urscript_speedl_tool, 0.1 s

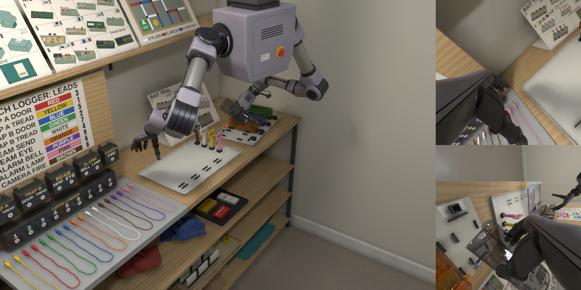R 89 900 1979, -51 74 45, -42 24 -88, 50, tips 15 12 124, 23 77 125, 5 77 125, -13 76 122, -34 73 109. L -308 856 1488, 0 100 0, 68 0 -73, 96, tips 15 12 123, 26 -105 124, 5 -106 125, -16 -106 122, -40 -102 103. Base. Camera 1060, -1 49 87, 100 2 0

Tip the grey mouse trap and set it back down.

speedl(in_tool([-0.040, -0.010, -0.034, 0.18, -0.43, -0.04]), a=5) # right
rq_move(163) # right
set_thumb([0.000, 0.000, 0.000]) # right
set_index([0.000, 0.000, 0.000]) # right
set_middle([0.000, 0.000, 0.000]) # right
set_ring([0.000, 0.000, 0.000]) # right
set_little([0.000, 0.000, 0.000]) # right
speedl(in_tool([0.000, 0.000, 0.000, 0.00, 0.00, 0.00]), a=5) # left
rq_move(0) # left
set_thumb([0.000, 0.000, 0.000]) # left
set_index([0.000, 0.000, 0.000]) # left
set_middle([0.000, 0.000, 0.000]) # left
set_ring([0.000, 0.000, 0.000]) # left
set_little([0.000, 0.000, 0.000]) # left
set_base([0.000, 0.000, 0.00])
